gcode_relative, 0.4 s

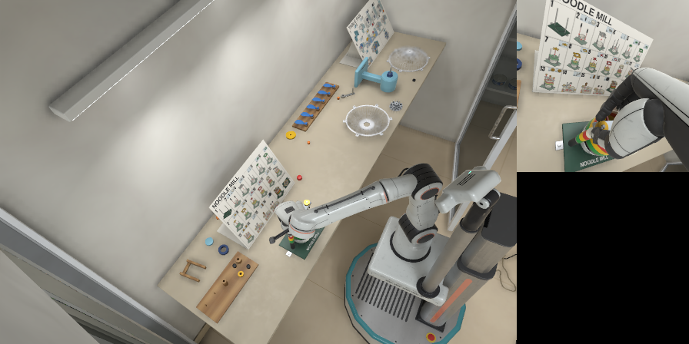R 510 274 200, 0 1 -100, 78 -62 0, 3, tips 22 51 174, 25 86 178, 10 64 89, -14 61 79, -31 59 72. Base. Camera 88 814 1527, 41 -44 -80, -85 -50 -16

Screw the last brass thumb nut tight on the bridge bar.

G91 G1 X4.2 Y-3.1 Z0.2 A0.0 B0.0 C0.0 S6.9
M100 (thumb) -0.4 -8.0 1.2
M100 (index) 0.2 10.8 2.0
M100 (base) -0.3 -0.1 0.0
